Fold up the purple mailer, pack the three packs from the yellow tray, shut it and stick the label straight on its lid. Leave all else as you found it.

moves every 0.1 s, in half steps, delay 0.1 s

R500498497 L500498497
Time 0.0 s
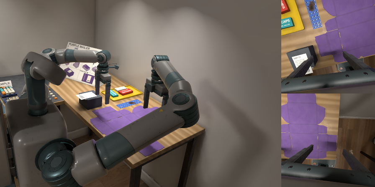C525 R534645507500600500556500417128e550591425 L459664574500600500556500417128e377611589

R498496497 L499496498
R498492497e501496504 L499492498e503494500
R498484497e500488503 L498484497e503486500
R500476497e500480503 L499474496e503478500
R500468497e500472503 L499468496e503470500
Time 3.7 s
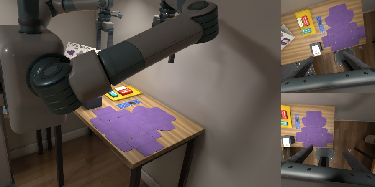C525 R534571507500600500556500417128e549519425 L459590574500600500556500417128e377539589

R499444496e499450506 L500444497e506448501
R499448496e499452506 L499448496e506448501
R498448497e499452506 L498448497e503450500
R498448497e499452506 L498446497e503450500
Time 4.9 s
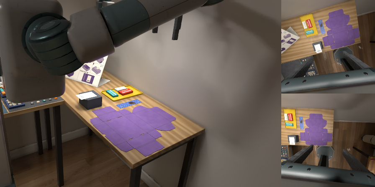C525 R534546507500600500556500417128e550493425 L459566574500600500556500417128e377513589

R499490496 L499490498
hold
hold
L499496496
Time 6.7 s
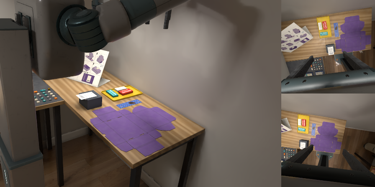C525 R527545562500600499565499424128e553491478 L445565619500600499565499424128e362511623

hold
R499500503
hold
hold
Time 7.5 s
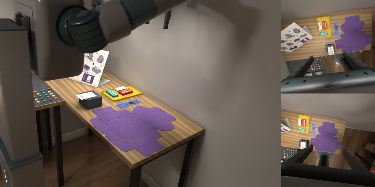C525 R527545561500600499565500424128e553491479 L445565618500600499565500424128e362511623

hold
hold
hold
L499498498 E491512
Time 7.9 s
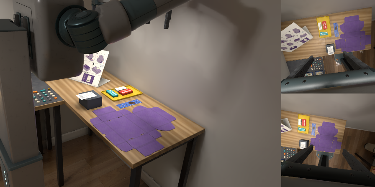C525 R528545559500600500565500424128e553491479 L446564617500600500565500424128e362511622

E477532
E464550
L500496493 E465550
hold
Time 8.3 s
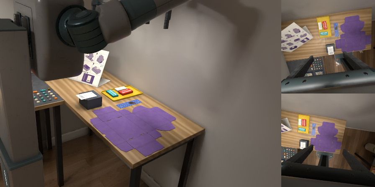C525 R528545560500600500565500424128e553491479 L446564617500600500565500424128e362511623

hold
hold
R499498496
hold
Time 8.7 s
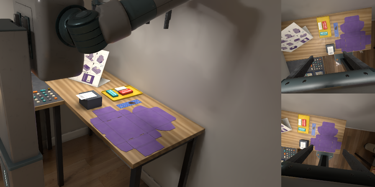C525 R528545560500600500565500424128e553491479 L446564617500600500565500424128e362511622

hold
hold
hold
R496500498501502502500
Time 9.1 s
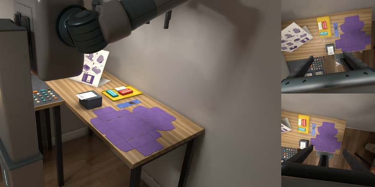C525 R528545560500600500565500424128e553491479 L446564617500600500565500424128e362511622

R490504500501504504500
R482512503503506508500
R474518505505510514500
R466522509506514518500e510522500
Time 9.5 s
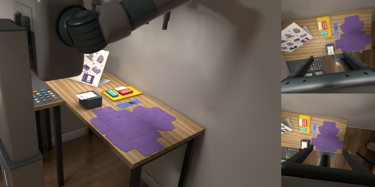C525 R526546560497600501563502423128e553492479 L446564617500600500565500424128e362511622

R457526510507518525500e512524499
R447528513506522531500e514530499
R438530515507526535500e519538498
R429528517506532541500e520542497
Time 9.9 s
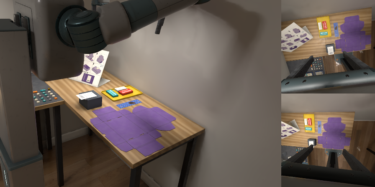C525 R518551563483598505553514416128e555496479 L446564617500600500565500424128e362511622

R422528520503538546500e522550496
R415522521500542553500e522552496
R410516521497546558500e524558492
R409508523493550563500e524562489
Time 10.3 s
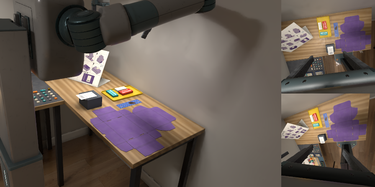C525 R505556567459590513527526407128e559503477 L446564617500600500565500424128e362511623

R410500524489554567500e524568489
R415490528482558572500e525572486
R424480529474562578500e525576483
R433474532468564583500e524582482
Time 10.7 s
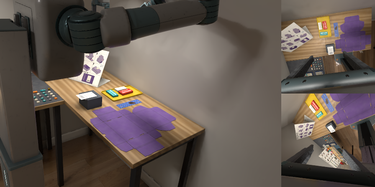C525 R490556572433570525486521403128e563513475 L446564617500600500565500424128e362511622

R447468536462566588500e523586477
R464466538456568593500e520584474
R483466541449568598500
R505472542443568600500
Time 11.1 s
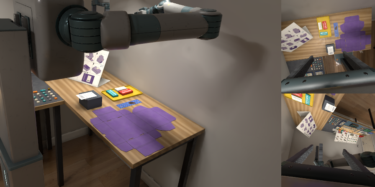C525 R481551579418539542448481417128e567525471 L446564617500600500565500424128e362511622

R524482544438566603500
R544498544434566607500
R563518542431564610500
R578540536428564609500
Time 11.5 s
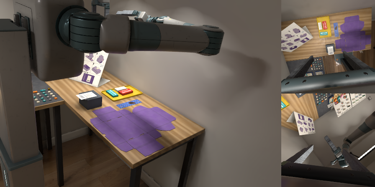C525 R485549587425510566453423457128e569538465 L446564617500600500565500424128e362511622

R588564528426562610500
R595590518426562610500
R596614504426562610500e496588452
R596636486425564609500e493578452
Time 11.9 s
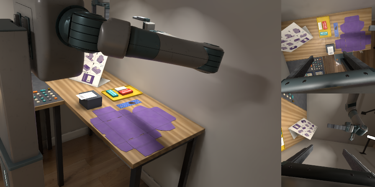C525 R500560592451503587508401507128e570553458 L446564617500600500565500424128e362511622

R588654467427564605500e492570451
R578672447427566602500e491566449
R565682427428566596500e489562450
R552688407429566591500e486558453
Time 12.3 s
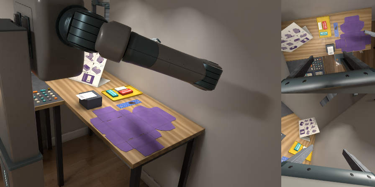C525 R515587587480522595570435530128e569566449 L446564617500600500565500424128e362511622

R535688389429566585500e486552453
R521682370430566577500e486548453
R506672358433566570500e486544455
R495660347434564561500e486540455
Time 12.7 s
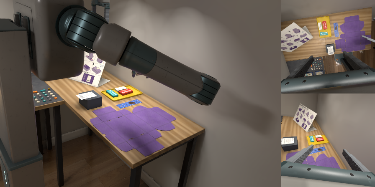C525 R521619568496554584599489511128e566577439 L446564617500600500565500424128e362511622

R483646341436562555500e485536458
R476628336439558545500e485532461
R472610337441554538500
R467592341445548533500
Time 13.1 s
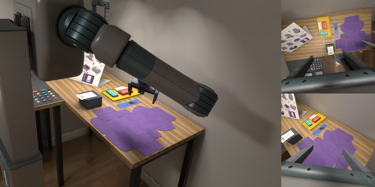C525 R519644541501581559595518473128e564584431 L446564617500600500565500424128e362511622

R467576346448544528500
R467562356452540522500
R468548368455536517500
R471536381460532513500
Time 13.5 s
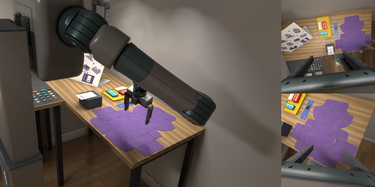C525 R513658516499595532580520443128e561588424 L446564617500600500565500424128e362511623

R472526395465526510500
R477518412471522508500
R481514426476516506500
R487508444482512503500
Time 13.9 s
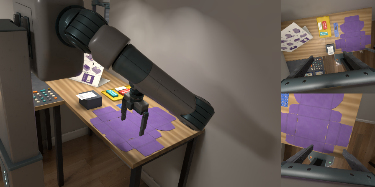C525 R509662498496599513569512428128e559591420 L446564617500600500565500424128e362511623

R489504460487508503500
R494502476
R497500490496502501500
R499500496
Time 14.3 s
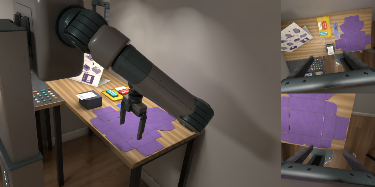C525 R507663492495600506565507424128e558592418 L446564617500600500565500424128e362511623

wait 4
R498498497
hold
R499498496
R499498496
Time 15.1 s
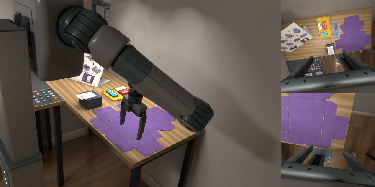C525 R507663492495600505565507424128e558592418 L446564617500600500565500424128e362511623

hold
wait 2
R499534498500500500460 L501542472500500500460
R499570498502500499460 L504588446499500498460
R492596506502500499460 L505624428499500498460
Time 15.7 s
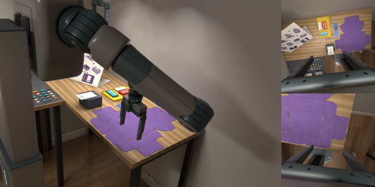C525 R507664492495600505565507424111e558592418 L446565616500600500565500424116e362511623

R489596511502500499472 L506632422499500498472e514538512
R487568513 L506632419e521536514
L506634419498500497500e533536513
L506634419
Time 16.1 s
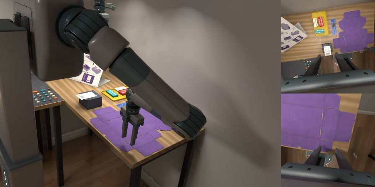C525 R505680493495600505565507424060e553599419 L447588604500600500565500424060e364518625

L506632419
L506632419498502497500
L504632421
L504632421498500497500
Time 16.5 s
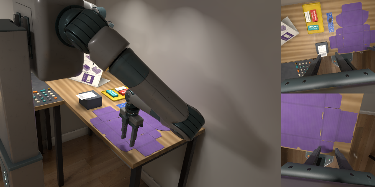C525 R505681494496600506565507424060e553600419 L448611591501600499565498424060e372526627

Re500500500 L506632422498500497500e575574508
L507632421
L506632422498500497500
L506634422
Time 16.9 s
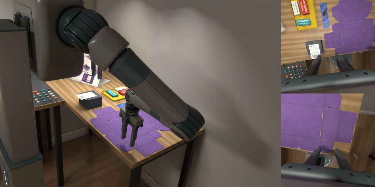C525 R505681494496600506565507424060e553600419 L449634578502600498565497424060e385539629

L506634422498500497500e571608483
L506634422498500497500e568608477
L510634424
L512636430498500497500
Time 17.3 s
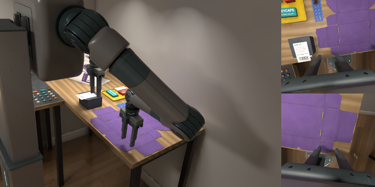C525 R505681494496600506565507424060e553600419 L451658565503600496565495424060e397557627

L516630439
L511592459e532572470
Re505494506 L506546478
hold
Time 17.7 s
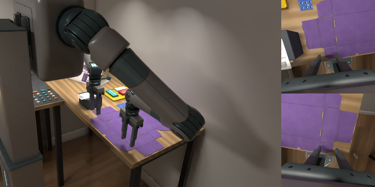C525 R505681493496600506565507424060e553600419 L453680555504600495565494424060e406576620

hold
hold
hold
hold
hold
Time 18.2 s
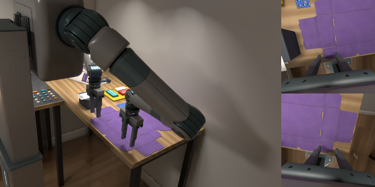C525 R505681493496600506565507424060e553599419 L453681554505600495565493424060e407577619

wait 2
R500524503 L502522499
R501548504 L504546499
R500560503 L503558498
R501550502 L502550499
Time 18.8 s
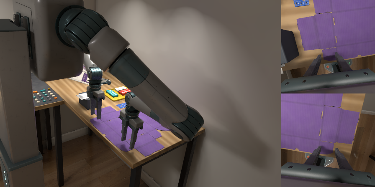C525 R505686494495600506565507424060e552601419 L454686554504600495565493424060e407578619

R500530500 L499530498
R499514498 L499514498
hold
hold
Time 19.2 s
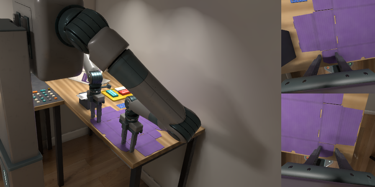C525 R506690494496600505565506424060e550603420 L454690554504600496565494424060e408582617

R491506507 L505504491
R484502515 L512500483
R482498516 L514496482
R484492515 L512490483e514496499
